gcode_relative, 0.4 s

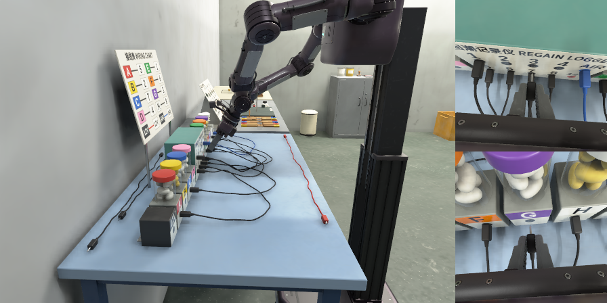R 549 -319 53, 54 1 -84, 1 -100 0, 13. L 543 3 103, 54 1 -84, 1 -100 0, 13. Base. Camera 407 1150 462, 6 -95 -31, -100 -6 0

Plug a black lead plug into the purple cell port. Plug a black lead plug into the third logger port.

T1 G91 G1 X1.5 Y-0.3 Z-7.1 A0.0 B0.0 C0.0 S0.0
T2 G91 G1 X5.0 Y-0.9 Z-3.5 A0.0 B0.0 C-0.3 S0.0
